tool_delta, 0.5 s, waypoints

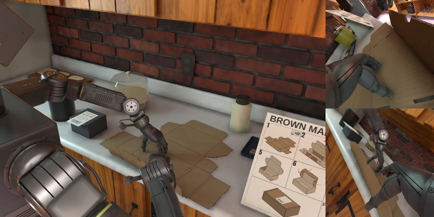R -25 607 721, 1 93 38, 2 -38 93, 81, tips 13 -10 103, 17 86 105, 4 90 106, -10 90 102, -23 87 87. L -40 675 930, 1 100 0, -88 1 47, 69, tips 12 2 105, 17 -79 106, 3 -81 105, -10 -81 102, -23 -81 89. Base. Camera 1589, 0 46 89, 100 0 0

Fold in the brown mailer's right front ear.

R443502510488496526500t500500500i500502500m500500500r500500500l500501499 L501502513499501500485t501484501i500509501m501505501r500500500l500500500 B500500500
